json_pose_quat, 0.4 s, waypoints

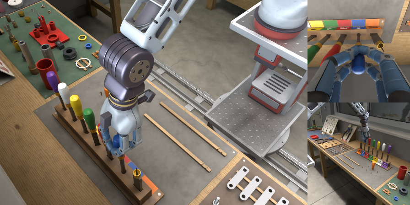R 913 -12 204, 18 0 -98, 0 100 0, 0, tips 19 -3 145, 18 7 145, -18 4 145, -18 -7 144. Camera 1086 286 786, -44 -45 -78, -72 69 0
{"arm": {"position": [0.913, -0.012, 0.204], "rotation": [0.092, 0.000, 0.996, 0.001], "gripper": 0.000, "thumb": [0.019, -0.003, 0.145], "index": [0.018, 0.007, 0.145], "middle": [-0.018, 0.004, 0.145], "ring": [-0.018, -0.007, 0.144]}}

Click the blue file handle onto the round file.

{"arm": {"position": [0.914, -0.012, 0.197], "thumb": [0.019, 0.018, 0.134], "index": [0.018, -0.023, 0.127], "middle": [-0.018, -0.023, 0.127], "ring": [-0.018, 0.020, 0.128]}}
